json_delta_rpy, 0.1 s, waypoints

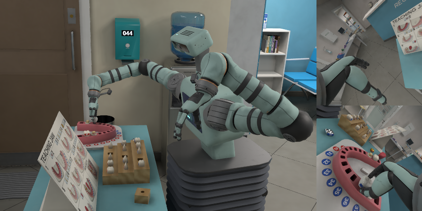R 487 -449 79, 0 0 -100, 38 92 0, 15, tips 13 19 104, 12 57 105, 5 38 53. L 318 447 361, 0 -1 -100, -86 -50 0, 81, tips 13 10 103, 18 -89 104, 3 -90 105. Base. Camera 669 1290 736, -28 -91 -32, -96 28 3

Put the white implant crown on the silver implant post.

{"right": {"position": {"x": -0.1, "y": -0.3, "z": -5.8}, "rotation": {"roll": 0.2, "pitch": 0.0, "yaw": 0.4}, "grip": 0.00, "thumb": {"thumb_x": 1.1, "thumb_y": 19.7, "thumb_z": -5.4}, "index": {"index_x": 3.7, "index_y": -18.8, "index_z": -6.7}, "middle": {"middle_x": 0.0, "middle_y": -1.0, "middle_z": 0.7}}, "left": {"position": {"x": -0.1, "y": 0.8, "z": -0.3}, "rotation": {"roll": 0.0, "pitch": 0.1, "yaw": -0.9}}, "base": {"forward": 0.7, "left": -0.2, "turn_left": 0.0}}
